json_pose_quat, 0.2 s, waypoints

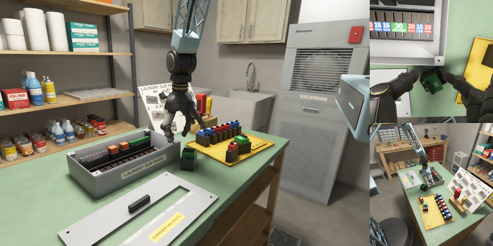R 660 -29 128, 8 -5 -100, -22 -97 3, 51, tips 0 -39 176, 30 125 157, 0 36 178, -30 124 157. Camera 252 626 424, 47 -82 -31, -86 -50 1
{"arm": {"position": [0.660, -0.029, 0.128], "rotation": [0.021, 0.993, -0.110, 0.041], "gripper": 0.051, "thumb": [0.000, -0.039, 0.176], "index": [0.030, 0.125, 0.157], "middle": [0.000, 0.036, 0.178], "ring": [-0.030, 0.124, 0.157]}}

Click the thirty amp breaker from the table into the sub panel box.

{"arm": {"position": [0.608, -0.032, 0.126], "rotation": [0.072, 0.991, 0.115, 0.017], "index": [0.030, 0.124, 0.158], "ring": [-0.030, 0.124, 0.158]}}
